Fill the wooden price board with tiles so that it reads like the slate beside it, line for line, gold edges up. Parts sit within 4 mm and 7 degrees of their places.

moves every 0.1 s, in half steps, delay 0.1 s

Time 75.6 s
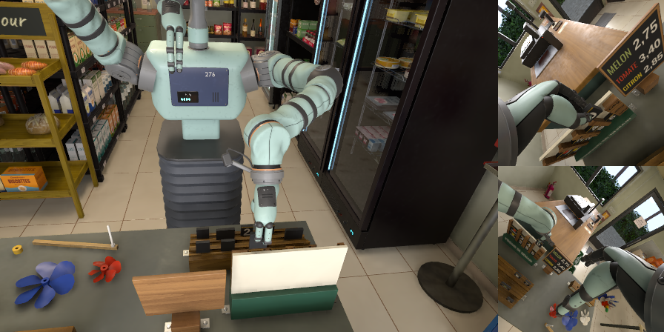C532 R462539412500600500514500401080t513490603i518589604m503590605e385505447 L509613363498599516486484598005t513469604i518451605m504450605e548555441

L499512494
L499518502t501494498i499505498m500503498
L499520504t500498500i500502500m500501500
L499518502498500499500t500501500i500499500m500499500
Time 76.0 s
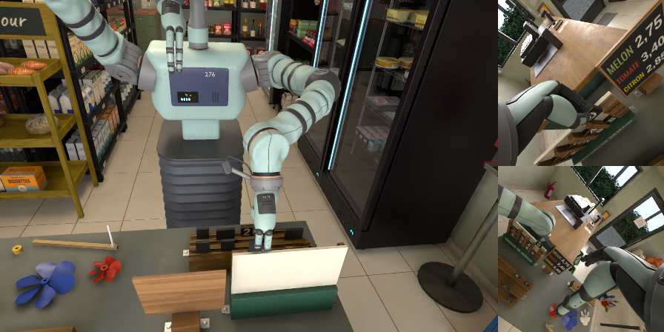C532 R462539412500600500514500401080t513490603i518589604m503590605e385505447 L509616362498599515485485598006t513469604i518451605m504451604e547557440

L499508494496500499500t500501500i500499500m500498500
L502500488493500499500t500502500i500498500m500498500
L503498493491500498500t500501499i500497500m500497500
L501498498488500498500t500501499i500495500m500496500
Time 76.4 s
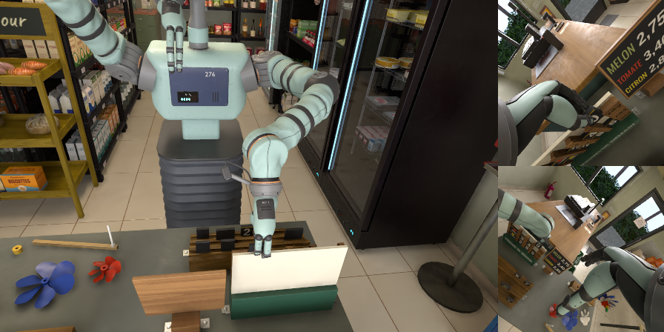C532 R462539413500600500514500401080t513490603i518589604m503590605e385505447 L509619360498599512485488598014t513475605i518450605m504449605e547559440

L501498498486500499500t500499499m500497500
L502502501487500497500t500498499
L500514503e502504501
L499528502497500500500t500495499e495514496
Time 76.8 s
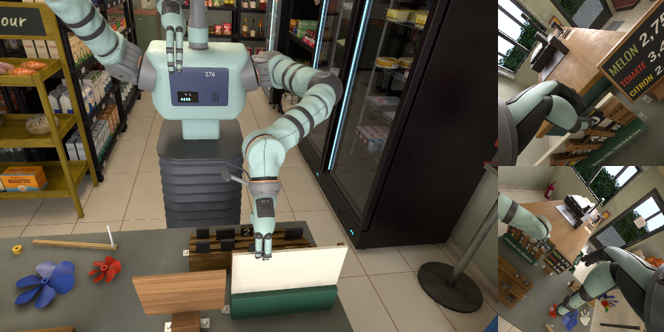C532 R462539412500600500514500401080t513490603i518589604m503590605e385505447 L509620360500600503485497599020t513478605i518445605m504445605e549559441

L500544500e492526494
L500554500t500498499i500497500m500497500e491532495
L500550500t500502499i500494500m500493500
L502538501t500503499i500494500
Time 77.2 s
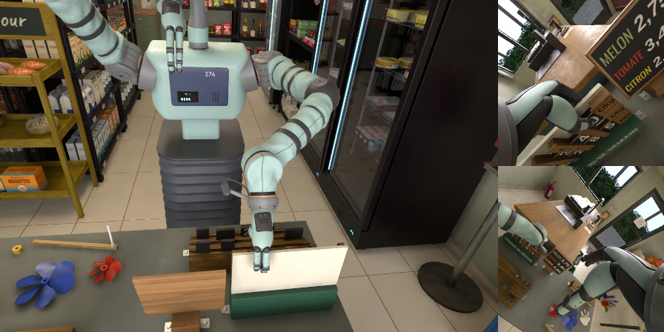C532 R462539412500600500514500401080t513490603i518589604m503590605e385505447 L509630360500600502485498599022t513479604i518444605m504444605e548563440

L500520503t501503499
Li500498500
Lt500502500
Lt500501501
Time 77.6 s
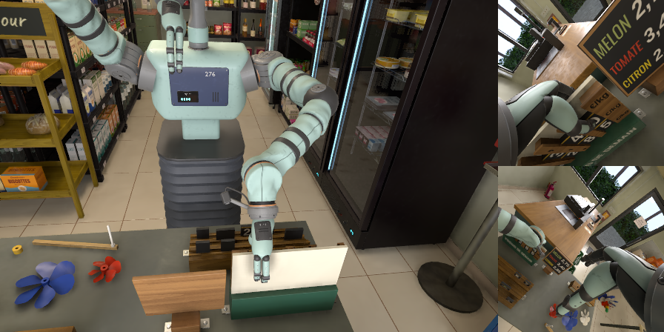C532 R462539412500600500514500401080t513490603i518589604m503590605e385505447 L509634359500600502485498599031t513482603i518439605m504439605e547566440

hold
Lm499500501
L499490504
L498476509
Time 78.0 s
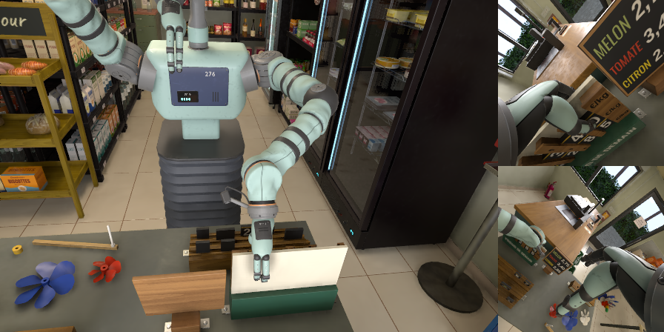C532 R462539412500600500514500401080t513490603i518589604m503590605e385505447 L509634360500600502485498599032t513483604i518439605m504438605e547566440

L497450510
L499420507
L495412519t500498500i500502500m500502500
L485426542497500500500t500495499i500503499m500502499
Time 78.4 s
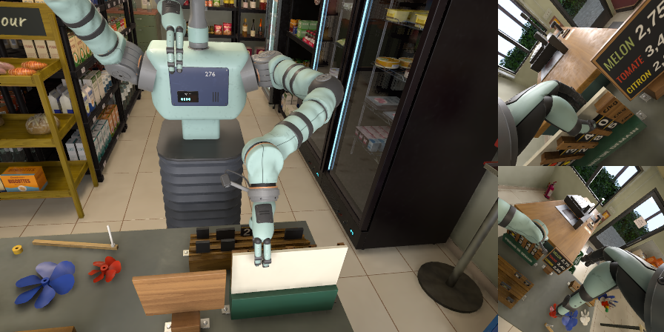C532 R462539412500600500514500401080t513490603i518589604m503590605e385505447 L509621361500600502485498599032t513483604i518439605m503438606e550560441

L476460562496498499500t500498500i500502500m500503500
L469504580494498498500t500496500i500504500m500505500e522480515
L466536588491500498500e514496508
L466552588491498498500t500499500i500501500m500501500
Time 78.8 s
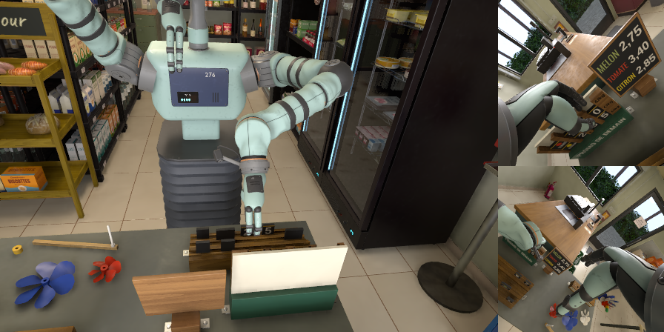C532 R462540412500600500514500401080t513490603i518589604m503590605e385505447 L503617376501600497484503599024t513479604i518442605m503443606e555552445

L466554588491498498500t500494499i500503499m500502499
L464558589491500498500t500501500i499500500m500501500
L464554586490500500500t500497500i500503500m500502500
L467556586491498498500t500494498i500504499m500503499
